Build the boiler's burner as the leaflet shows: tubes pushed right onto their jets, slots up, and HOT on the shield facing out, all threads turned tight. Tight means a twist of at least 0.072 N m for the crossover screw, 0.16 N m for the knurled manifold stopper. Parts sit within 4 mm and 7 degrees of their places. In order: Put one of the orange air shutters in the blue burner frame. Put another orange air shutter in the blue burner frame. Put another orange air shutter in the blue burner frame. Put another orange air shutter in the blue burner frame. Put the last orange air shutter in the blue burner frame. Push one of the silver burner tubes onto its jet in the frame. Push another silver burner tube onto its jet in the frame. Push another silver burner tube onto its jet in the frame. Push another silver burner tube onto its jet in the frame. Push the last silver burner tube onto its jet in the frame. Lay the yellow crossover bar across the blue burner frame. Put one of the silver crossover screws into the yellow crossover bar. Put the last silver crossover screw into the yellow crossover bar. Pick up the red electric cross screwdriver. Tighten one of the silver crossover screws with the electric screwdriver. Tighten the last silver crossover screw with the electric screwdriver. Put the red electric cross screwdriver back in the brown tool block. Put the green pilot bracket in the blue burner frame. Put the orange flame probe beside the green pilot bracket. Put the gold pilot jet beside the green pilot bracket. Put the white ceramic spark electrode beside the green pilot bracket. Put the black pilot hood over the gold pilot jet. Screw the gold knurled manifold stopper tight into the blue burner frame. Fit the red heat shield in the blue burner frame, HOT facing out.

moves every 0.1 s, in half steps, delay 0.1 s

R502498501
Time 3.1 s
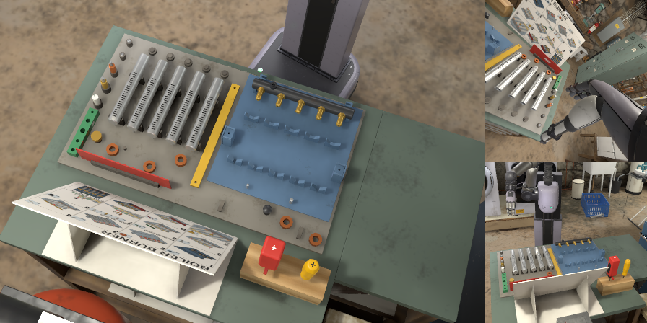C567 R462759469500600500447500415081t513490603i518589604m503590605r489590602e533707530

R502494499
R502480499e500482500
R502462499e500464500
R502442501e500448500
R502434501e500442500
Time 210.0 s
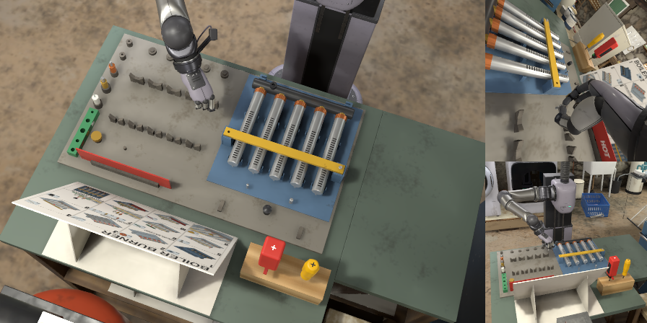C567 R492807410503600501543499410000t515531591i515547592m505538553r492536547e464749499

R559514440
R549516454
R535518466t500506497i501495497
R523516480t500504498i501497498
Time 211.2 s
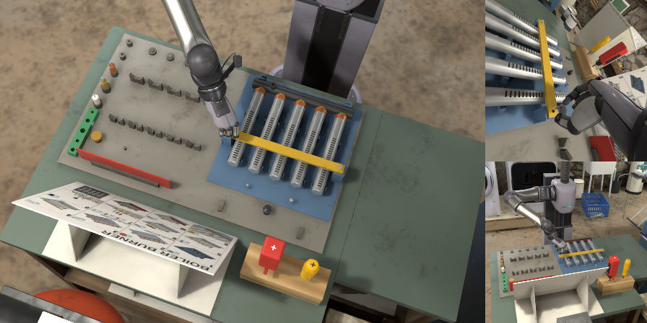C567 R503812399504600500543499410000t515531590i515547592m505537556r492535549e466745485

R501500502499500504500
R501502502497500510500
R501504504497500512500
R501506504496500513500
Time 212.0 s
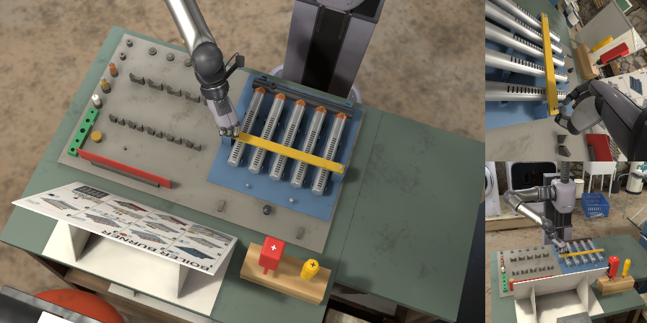C567 R503813399497600498543500410000t515531590i515547592m505537556r492535550e466744485

hold
hold
hold
R503500503
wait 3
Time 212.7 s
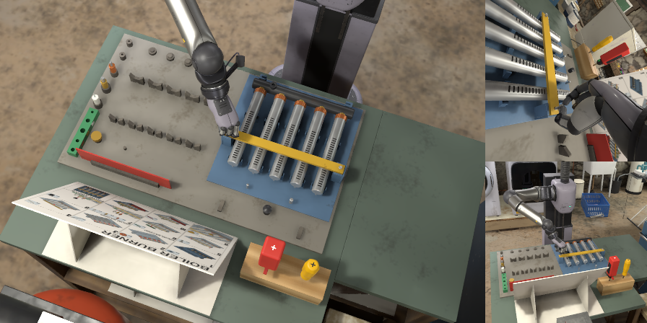C567 R503813400496600498543500410000t515531590i515547592m505537556r492535550e466744485

hold
R502500501499500498500
R502500499495500494500
R502502499496500493500
R502504499495500494500
R502504501
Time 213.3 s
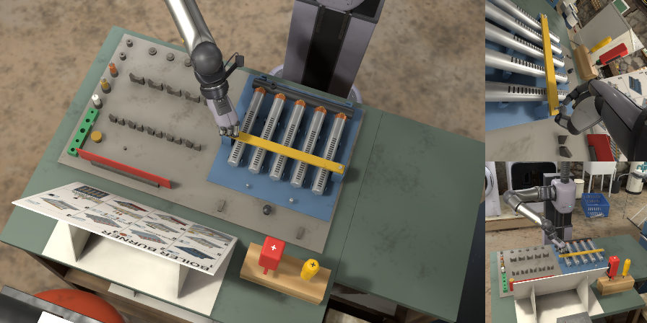C567 R503814400499600497543497410000t515531590i515547592m505537556r492535550e466745486

R502506501
hold
hold
hold
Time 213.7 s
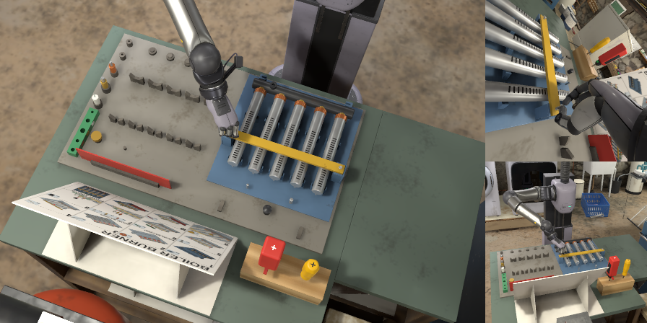C567 R503814399500600496543496410000t515531590i515547592m505537556r492535550e466745486

hold
R502500499
R502502499
R502506499
R502510501
R502510501
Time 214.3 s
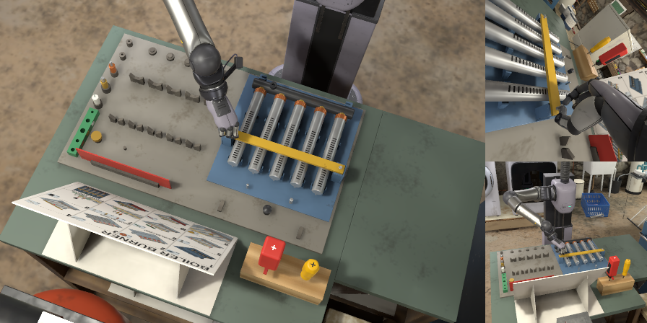C567 R503815399500600496543496410000t515531590i515547592m505537556r492535550e466746486

hold
hold
R502500501
R502500501
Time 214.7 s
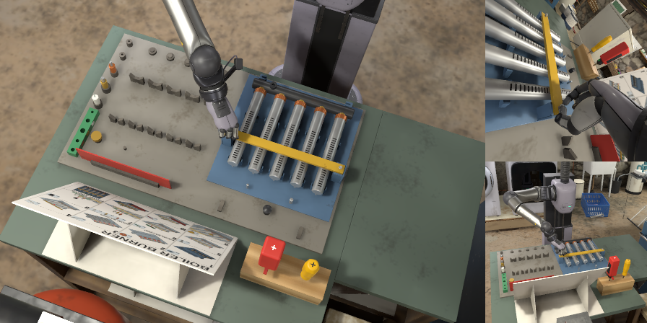C567 R503816399500600496543496410000t515531590i515547592m505537556r492535550e466746485

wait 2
Rt500501500i501498499
Rt500500501i500499500
Rt500498500i500502500
Rt500497500i499503500
Rt500495500i499505500
Rt500496500i499505500m500500502r500500502
Rm500500504r500499504
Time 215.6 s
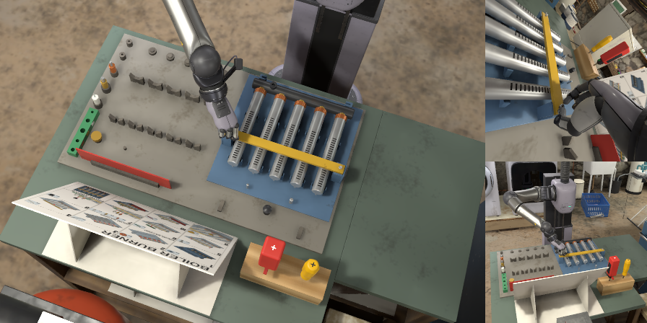C567 R503817399500600496543496410006t515526591i515552592m505537556r492535550e466746485

Rm500500505r500499504
Rm500500504r500500503
Rr500500502
hold
Rm500500501r500500501
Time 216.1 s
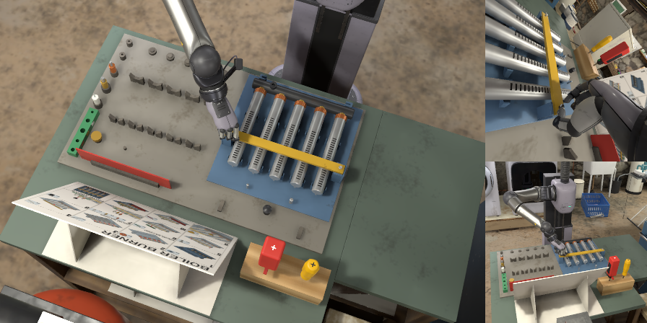C567 R503817399500600496543496410008t515525591i515554592m505536562r492534555e466746485

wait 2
R502490501
R502482501
R502470501
R504464501
R503464503
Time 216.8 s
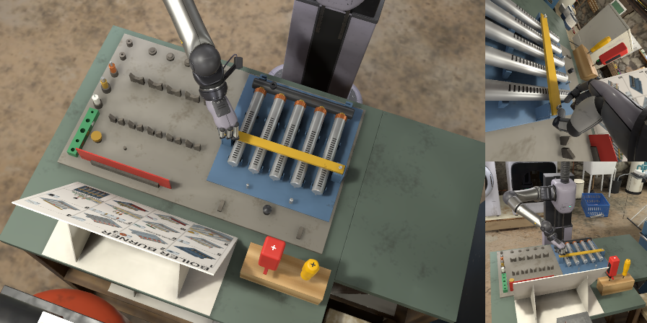C567 R503814399500600495543496410008t515525591i515554592m505536562r492534555e466745487

R503468503
hold
hold
hold
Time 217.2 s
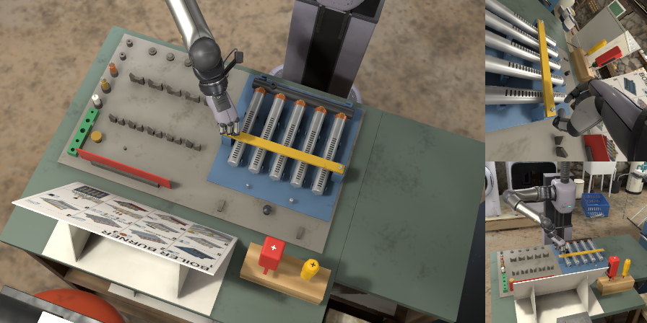C567 R503809400500600496543496410008t515525591i515554592m505536562r492534555e466744488

hold
B500501500
B500509500
R502498499 B500523500
